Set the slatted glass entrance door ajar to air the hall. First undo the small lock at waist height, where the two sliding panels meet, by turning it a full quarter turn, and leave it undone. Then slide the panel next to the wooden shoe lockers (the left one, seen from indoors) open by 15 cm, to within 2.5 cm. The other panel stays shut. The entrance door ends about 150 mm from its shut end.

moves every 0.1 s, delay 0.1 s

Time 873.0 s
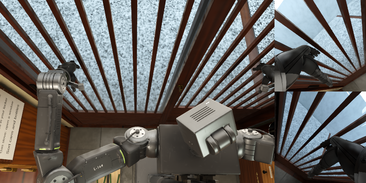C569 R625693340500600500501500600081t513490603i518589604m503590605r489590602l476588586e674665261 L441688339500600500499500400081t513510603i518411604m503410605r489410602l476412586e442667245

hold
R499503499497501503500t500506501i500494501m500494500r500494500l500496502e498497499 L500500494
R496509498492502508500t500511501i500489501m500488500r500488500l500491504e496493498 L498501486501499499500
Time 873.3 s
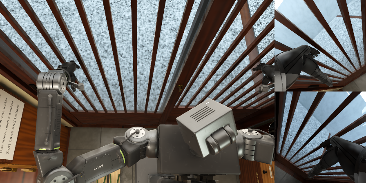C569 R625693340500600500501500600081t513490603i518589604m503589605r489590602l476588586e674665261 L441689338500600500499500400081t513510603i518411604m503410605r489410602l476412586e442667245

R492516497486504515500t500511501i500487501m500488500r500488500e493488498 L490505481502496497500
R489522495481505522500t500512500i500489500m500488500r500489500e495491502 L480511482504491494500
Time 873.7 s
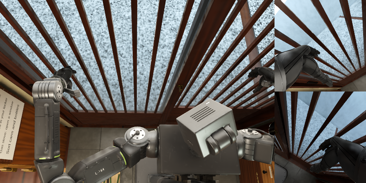C569 R621698338481597483504518598058t513504605i518574606m503575605r490575602l476579590e672662261 L437691333505600503506503400081t513510603i518411604m503410605r489410602l476412586e444670239

R483531496472508530500t500512500i500489500m500488500r500488500l501485502 L466523495507485489500
R483532496471508530500t500511500m500493500r500493500l500487501 L466525497507484489500
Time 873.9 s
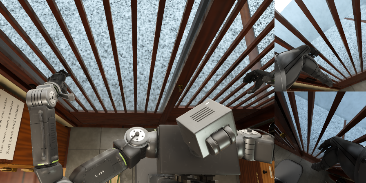C569 R617703337464588470504534594043t513511605i518567606m503567605r490567602l477571591e674663264 L431695332511599509514507401081t513510603i518411604m503410605r489410602l476412586e444674236

R482533496471508531500t500503500i500494500m500495500r500495500l500495500 L468526499508484490500
R481533495471509531500t500503500m500496500r500496500l500496500e515532522 L469526499509484490500
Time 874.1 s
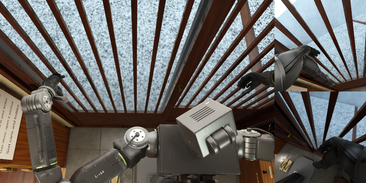C569 R614708336447573457500550586032t513517605i518562606m503562605r490562602l477563592e677668269 L426699332517598514524510403081t513510603i518411604m503410605r489410602l476412586e444676234

R480533493471509530500t500503499i500497499m500498499 L469526500509485490500
R479532492471510529500t501516496i500491498m500496499l500498500 L470526501509485490500
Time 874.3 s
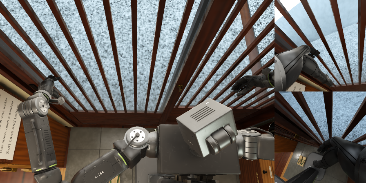C569 R610714335433554449494564576029t513518605i518559606m503560605r490560602l477562592e680674273 L421704332521595521534513407081t513510603i518411604m503410605r489410602l476412586e444679233

R478532492471510529500t500503500i500498500m500499500 L471527501509484490500
R477532492471511529500t501509498i500495499m500497500 L473527502509484490500
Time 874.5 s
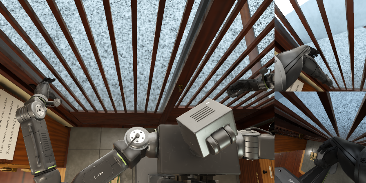C569 R606718333422532446486575565018t513526603i518555604m503558605r490559602l477561592e682680276 L415708332525592529543516411081t513510603i518411604m503410605r489410602l476412586e444682232

R476532491471511529500t499493502i500505501m500501501 L475527502509484490500
R475531491471511529500 L476527502510484491500
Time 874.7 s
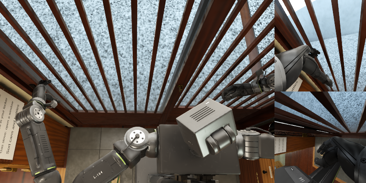C569 R603722332416514447478580555018t513526603i518555605m503558605r490559602l477560592e684686278 L412712333527590534550517415081t513510603i518411604m503410605r489410602l476412586e444684231

R474529492471512528500 L477527502510484491500
R474528494471512527500m500501500 L478527502510484491500
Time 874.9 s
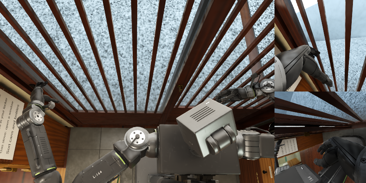C569 R597728330413483454463584539024t512522604i518558605m503558605r490559602l477560592e685693280 L407717334529585544561519423081t513510603i518411604m503410605r489410602l476412586e443686231

R473526496470513526500 L479527503510484491500
R472524497469512526500 L480527503510484492500
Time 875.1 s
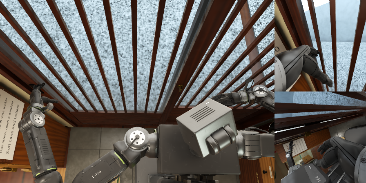C569 R592732330414462465452583527026t512520605i518559605m503559605r490559602l477560592e685701282 L403722334529580552569520430081t513510603i518411604m503410605r489410602l476412586e443689231

R471523498468512525500 L482527503511484492500
R470521499468512525500 L483526503511484492500
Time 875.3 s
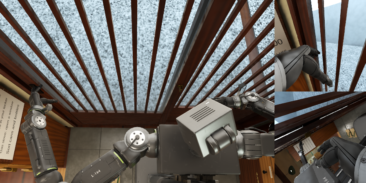C569 R588735330420443480440579516026t512520605i518559605m503559605r490559602l477560592e684711283 L399727335528576559576520438081t513510603i518411604m503410605r489410602l476412586e442690231

R469519500468512524500 L483526503511484492500
R468517500467512524500 L484526504510484492500
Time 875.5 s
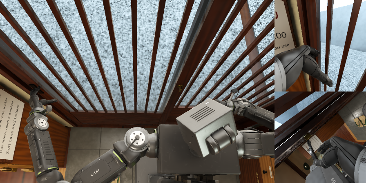C569 R582739331429430498430571506026t512520605i518559605m503559605r490559602l477560592e682721283 L396731336526570567582520447081t513510603i518411604m503410605r489410602l476412586e442692232

R468516501467512524500 L484526504510484491500
R468515501467512523500 L485527503510484491500
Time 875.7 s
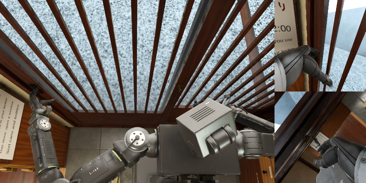C569 R579741331437423512423563500026t512520605i518559605m503559605r490559602l477560592e679732281 L394734337524566572587519454081t513510603i518411604m503410605r489410602l476412586e441693233

R469513501466513523500 L486526503510484492500
R468510501466512522500 L487526503510484492500e490501516
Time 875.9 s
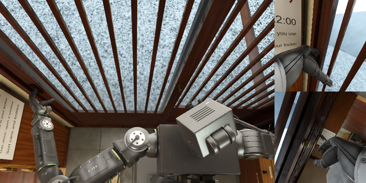C569 R572744332454419537412547493026t512520605i518559605m503559605r490559602l477560592e673743277 L390740338519558579593516466081t513510603i518411604m503410605r489410602l476412586e439693235

R469507500465512522500 L487525503510484492500e490504516
R469504500465512521500 L488526503510483492500e490508516
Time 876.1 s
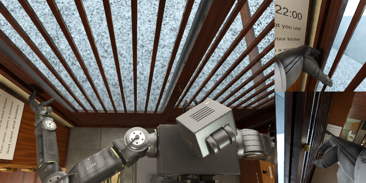C569 R567746333468424556406534492026t512520605i518559605m503559605r490559602l477560592e666752271 L388744339514552584596513475081t513510603i518411604m503410605r489410602l476412586e438693237

R472500499465512519500 L488524502509483493500e490509517
R475496499467511517500 L490523502508484493500
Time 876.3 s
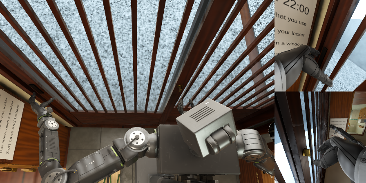C569 R562747334482434573402520493026t512520605i518559605m503559605r490559602l477560592e657760263 L385748340508546588599510486081t513510603i518411604m503410605r489410602l476412586e436695240

R480492499471509514500 L492519502507487494500
R484492499476507511500 L495515502506490495500
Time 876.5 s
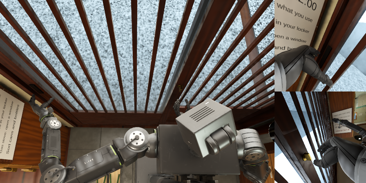C569 R557747334493449586400509497026t512520605i518559605m503559605r490559602l477560592e645764252 L383752340502542591600506496081t513510603i518411604m503410605r489410602l476412586e434697243

R491494499483504507500 L497509502504493497500
R496496500491502504500
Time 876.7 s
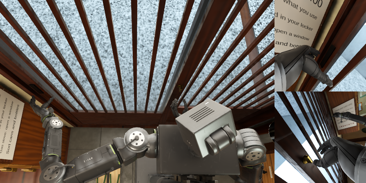C569 R555746334499461592400502500026t512520605i518559605m503559605r490559602l477560592e634765243 L382755340498538592600503501081t513510603i518411604m503410605r489410602l476412586e433698245

L501501501
hold
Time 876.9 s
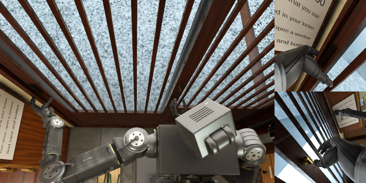C569 R554745334501466594400500501026t512520605i518559605m503559605r490559602l477560592e628765238 L381756340496537593600502504081t513510603i518411604m503410605r489410602l476412586e433699246

hold
R501500500
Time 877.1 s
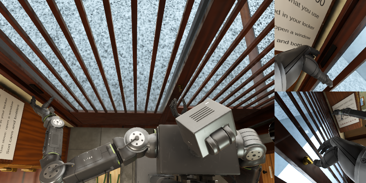C569 R554745334501466594400500501026t512520605i518559605m503559605r490559602l477560592e627765238 L382756341496538593600502504081t513510603i518411604m503410605r489410602l476412586e433699246

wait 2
R502500500
hold
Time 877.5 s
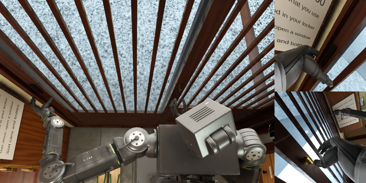C569 R554745334501466594400500501026t512520605i518559605m503559605r490559602l477560592e627765238 L381756341496538593600502504081t513510603i518411604m503410605r489410602l476412586e433699246

hold
hold
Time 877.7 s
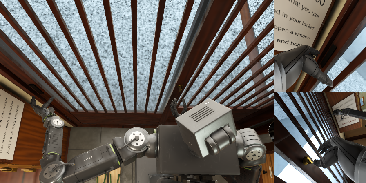C569 R554745334501466594400500501026t512520605i518559605m503559605r490559602l477560592e628765238 L381756341496538593600502504081t513510603i518411604m503410605r489410602l476412586e433699246

Lt501500500
Lt517490502i501494498m500497500r500499500
Lt542465496i502486493m500488497r499493497l499498499
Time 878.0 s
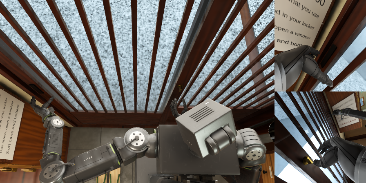C569 R554745334501466594400500501026t512520605i518559605m503559605r490559602l477560592e628765238 L381756340496538593600502504081t513510603i518411604m503410605r489410602l476412586e433699246

Lt549440481i504473482m500476492r498487494l496494495
Lt529425465i504475481m500468485r497475486l493489491
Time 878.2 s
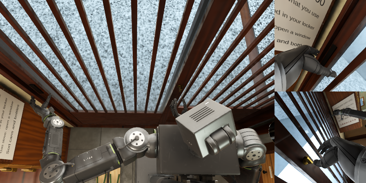C569 R554745334501466594400500501026t512520605i518559605m503559605r490559602l477560592e628765238 L381756341496538593600502504076t542492604i519403601m503403604r489406601l476411585e433699246

Lt496432462m500477487r497481488l492488489
Lt483457474m500488491r498484487
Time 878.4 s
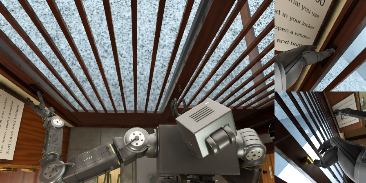C569 R554745334501466594400500501026t512520605i518559605m503559605r490559602l477560592e628765238 L381756340496538593600502504048t567444581i522386588m503381595r487390593l472406581e433699246

Lt485481488m500494494l496495494
Lt493497501i501500500m500505504r499497497
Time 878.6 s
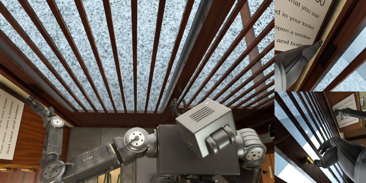C569 R554745334501466594400500501026t512520605i518559605m503559605r490559602l477560592e628765238 L381756340496538593600502504027t556419565i522384587m503376590r486384588l469401577e433699246

Lt495506509i502509507m501547518r501526515l500508506
Lt490513514i502518512m501586498r504570510l506540512
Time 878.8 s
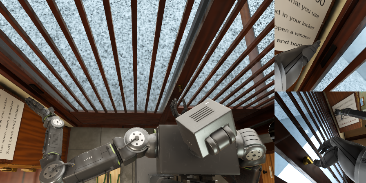C569 R554745334501466594400500501026t512520605i518559605m503559605r490559602l477560592e628765238 L381756340496538593600502504021t550415564i523385587m503377592r485381585l467401576e433699246

Lt482517513i502516511m501581462r506585475l512565491
Lt482514508i500515507m501546449r505560453l512558464
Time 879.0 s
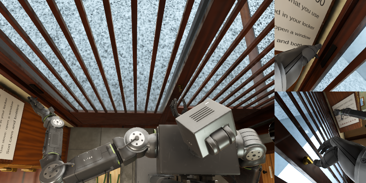C569 R554745334501466594400500501026t512520605i518559605m503559605r490559602l477560592e628765238 L381756341496538593600502504000t543423575i524397597m504441601r488429601l471425590e433699246

Ll510528460
Lt494503501i500505502l505504477
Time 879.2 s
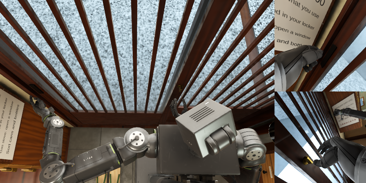C569 R554745334501466594400500501026t512520605i518559605m503559605r490559602l477560592e628765238 L381756341496538593600502504000t533430579i524403600m504466567r491468570l478465572e433699246

Lt499502500m500500496r500500494l501500493
R502500502t501502500i500499500r500498500l500498500 Lr500499495l500499496
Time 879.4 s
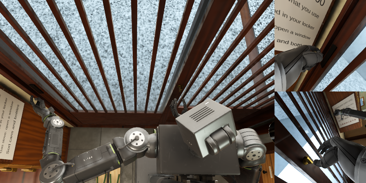C569 R554745334501466594400500501026t512520605i518559605m503559605r490559602l477560592e628765238 L381756340496538593600502504000t527433580i524407602m505467556r492470553l482469549e433699246

R503499511t501507499i500497500m500498500 Ll500499497
R505497520t500502500i500498500 Lr500499498
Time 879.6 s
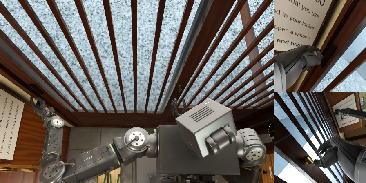C569 R555745334501466594400500501025t512521605i518558605m503559605r490558602l477560592e628765238 L381756340496538593600502504000t528434579i524408602m505467554r492469550l482469547e433699246

R504496528
R504496529t500498500 L501499501
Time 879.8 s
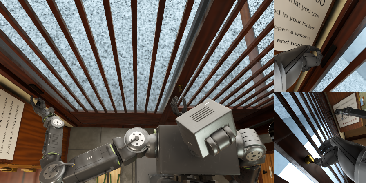C569 R555744338501466594400500501021t513524604i518557605m503557605r490557602l477559592e627766240 L381756340496538593600502504000t528435579i524408602m505467554r492468549l482469546e433699246

R502497525
R502497518t500503500i500496500m500496500r500496500l500497500
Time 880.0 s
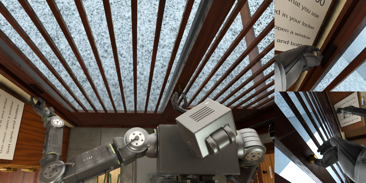C569 R556744343501466594400500501022t513523604i518557605m503557605r490557602l477559592e625769244 L381756341496538593600502504000t528435579i524408602m505467554r492468549l482469546e433699246

R501498511t500505500i500495500m500495500r500495500l500495500
R501499506i500494500m500495500r500495500l500495500
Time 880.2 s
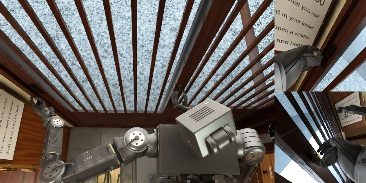C569 R556743346501466594400500501019t513524604i518555606m503555605r490555602l477557592e624770246 L381756341496538593600502504000t528435579i524408602m505467554r492468549l482469546e433699246

Rt500505500i500494500m500494500r500494500l500495500
Rt500504500i500494500m500495500r500495500l500495500
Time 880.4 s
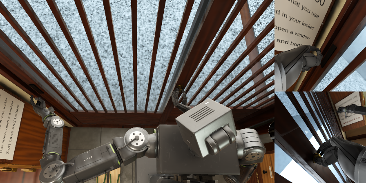C569 R556743347501466594400500501012t513527604i518551606m503552605r490552602l477554592e623771248 L381756341496538593600502504000t528435579i524408602m505467554r492468549l482469546e433699246

Rt500504500i500494500m500494500r500494500l500495500
Rt500499500i500494500m500494500r500494500l500494500
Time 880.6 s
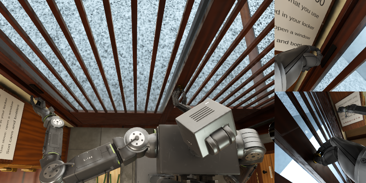C569 R556743347501466594400500501007t513528605i518548606m503548606r490548602l477551592e623771248 L381756341496538593600502504000t528435579i524408602m505467554r492468549l482469546e433699246

Ri500496500m500494500r500495500l500494500
R501500500500500501500t501511496i500494497m500498498r500498499l500494500
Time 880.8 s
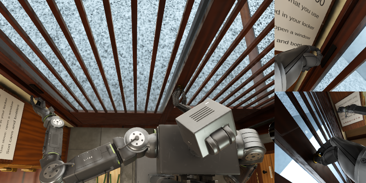C569 R555743347501466594400500501006t513528605i518546606m503546606r489546603l477547592e623771248 L381756341496538593600502504000t528435579i524408602m505467554r492468549l482469546e433699246

R502500500500500505500t503526489i499488494m500496496r501496498
R501500500500500510500t505537480i498483490m501493494r501495497
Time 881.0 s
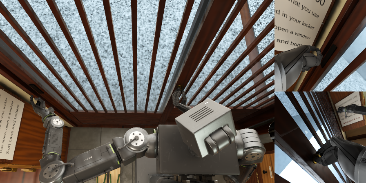C569 R555743347501466594400500501004t513528604i518545606m503545606r489545603l477544592e623771248 L381756341496538593600502504000t528435579i524408602m505467554r492468549l482469546e433699246

R500500500500500517500t505537479i498481490m501491495
R499500499500500521500t505534480i498480489m501490495r501494497
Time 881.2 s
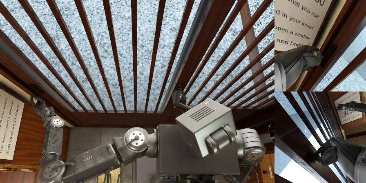C569 R556743347503466594400493501002t513531604i519546606m504546605r489545603l477542592e623771248 L382756341496538593600502504000t528435579i524408602m505467554r492468549l482469546e433699246

R498500499500500524500e504505515
R498500499500500525500i498479489
